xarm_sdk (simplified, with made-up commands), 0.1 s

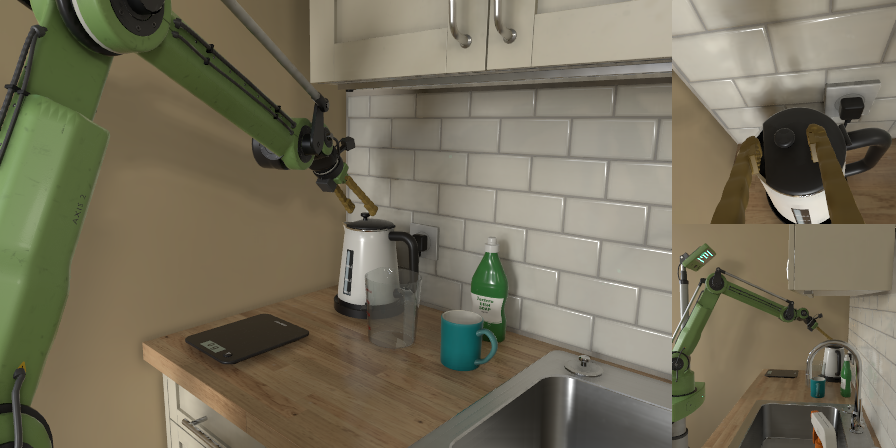R 934 319 258, 75 13 -64, 17 -98 0, 49. Camera -2 -562 470, 68 71 -19, 72 -70 0
arm.set_servo_cartesian([933.9, 318.7, 257.8, 179.7, -50.0, 10.2])
arm.set_gripper_position(437)

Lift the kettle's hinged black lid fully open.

arm.set_servo_cartesian([945.0, 320.7, 248.3, 179.7, -50.0, 10.2])
